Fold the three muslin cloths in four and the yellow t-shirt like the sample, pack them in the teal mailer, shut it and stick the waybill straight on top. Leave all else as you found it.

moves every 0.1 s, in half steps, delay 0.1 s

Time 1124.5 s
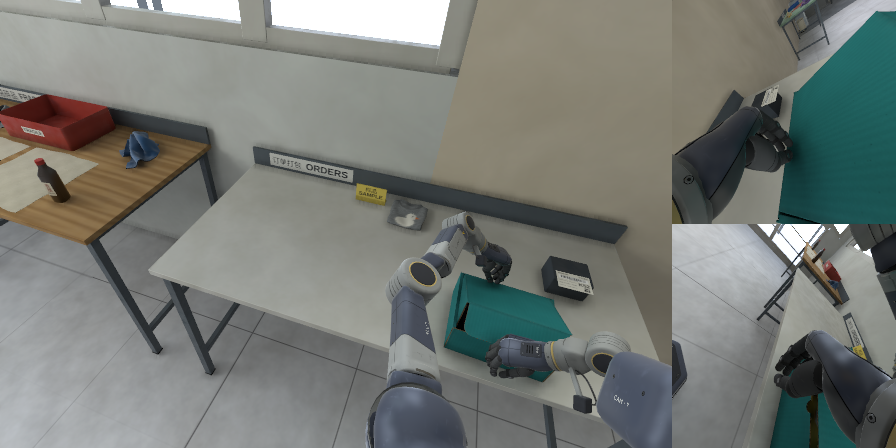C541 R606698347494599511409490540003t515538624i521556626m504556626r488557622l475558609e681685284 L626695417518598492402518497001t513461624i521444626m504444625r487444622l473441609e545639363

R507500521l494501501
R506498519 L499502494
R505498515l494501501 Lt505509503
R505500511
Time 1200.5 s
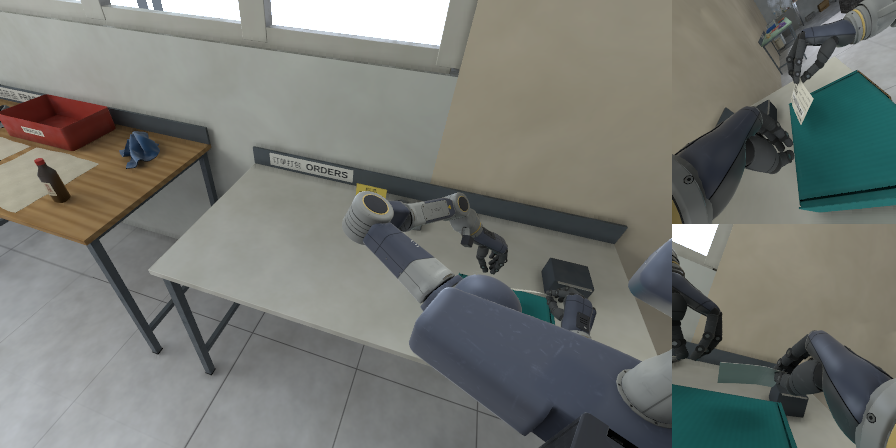C541 R650681390508553584541421546000t516540624i523549625m504553623r487547622l473549610e649714267 L619685417516598489403518517003t515463624i521444626m504444625r487444622l473441609e521620393

R453518482503504503500
R457516483503502503500
R464514485503502503500
R473512488m500496498
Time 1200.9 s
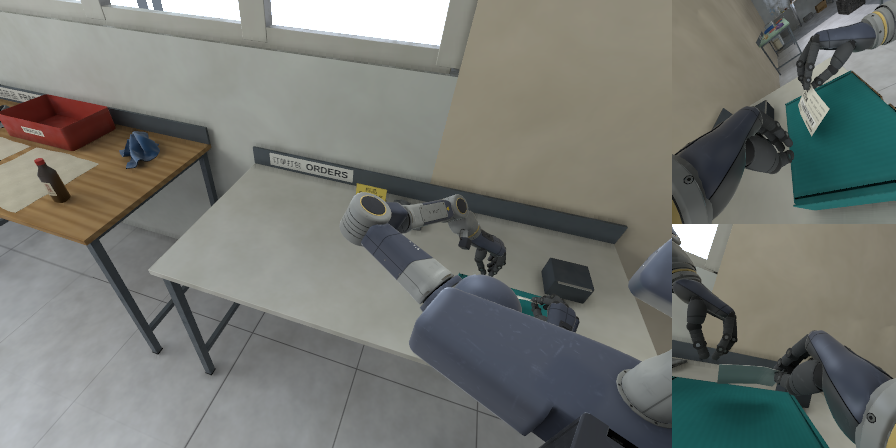C541 R640685387509551585545421543000t516540624i523549625m504553623r487547622l473549610e649714265 L617686416516598489403518517003t515463624i521444626m504444625r487444622l473441609e520620392

R481510490500502502500
hold
hold
hold
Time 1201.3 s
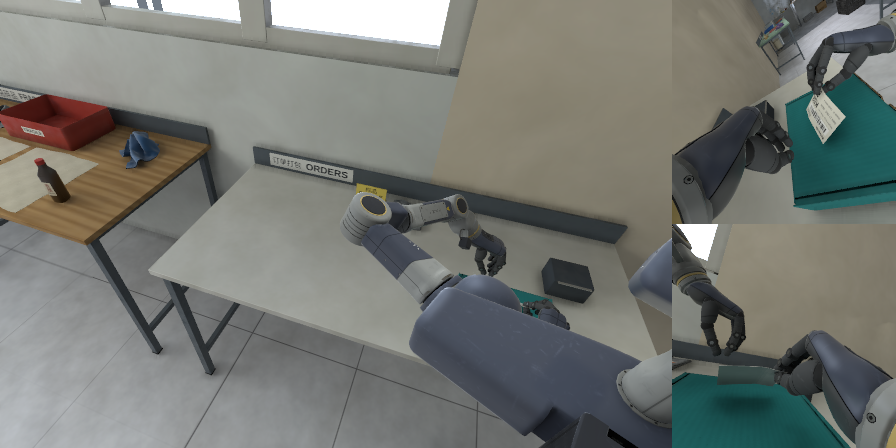C541 R635687385509551586547422541000t516540624i523549625m504553623r487547622l473549610e649714264 L618685416516598489403517517003t515463624i521444626m504444625r487444622l473441609e520620392

hold
hold
R501498496 L502502498
hold
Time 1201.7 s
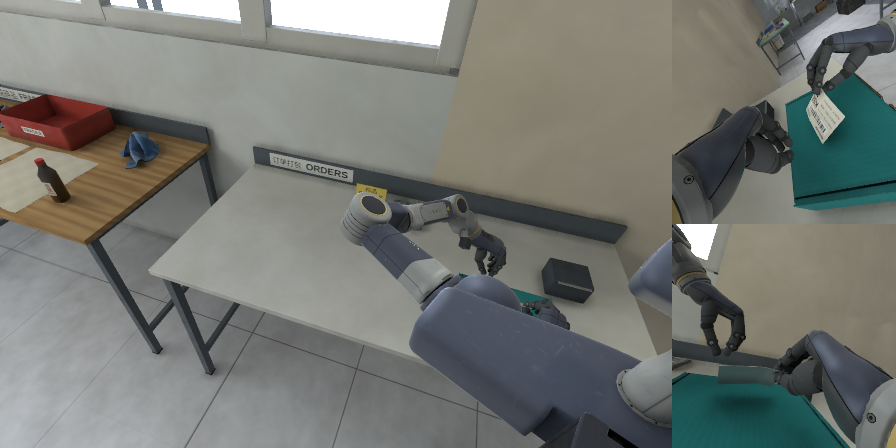C541 R636687385509551586547422541000t516540624i523549625m504553623r487547622l473549610e649714264 L618686416516598489403517517003t515463624i521444626m504444625r487444622l473441609e520620392

hold
Rt502513495i497489495m500496499
L499498496
hold
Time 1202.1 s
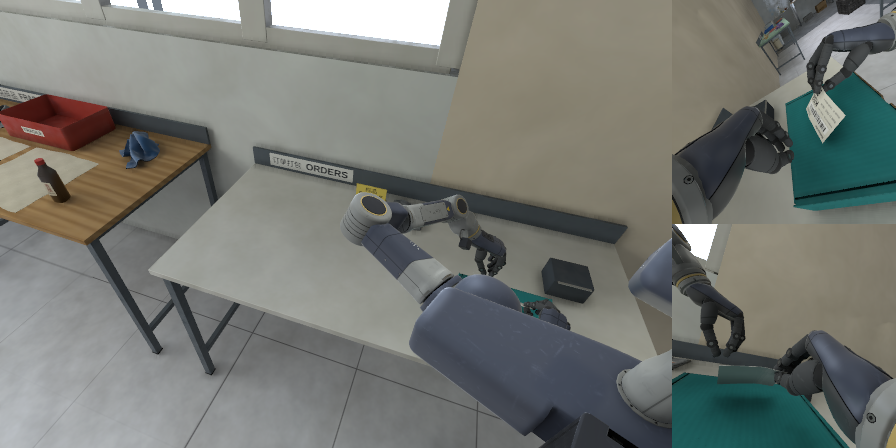C541 R636687385509551586547422541000t515540624i522549625m504553624r487547622l473549610e649714264 L618686416516598489403517517003t515463624i521444626m504444625r487444622l473441609e520620393

R501500496
R501500496500502502500
R501502496500506502500
R501506494502508502500i499490496m501496498
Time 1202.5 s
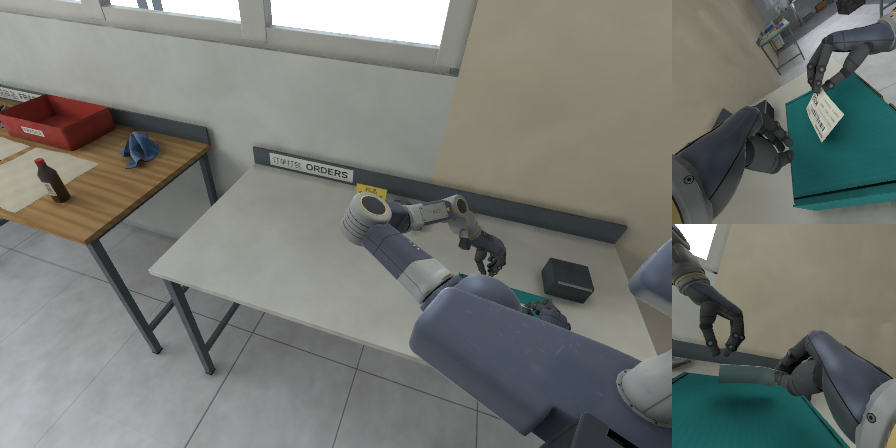C541 R636687385510551586548422541000t515540624i521549625m504553624r487547622l473549610e649714264 L618686416516598489403517517003t515463624i521444626m504444625r487444622l473441609e520620393

R501508494503508503500
R499510494501506504500
R499510496500506502500
R499510496
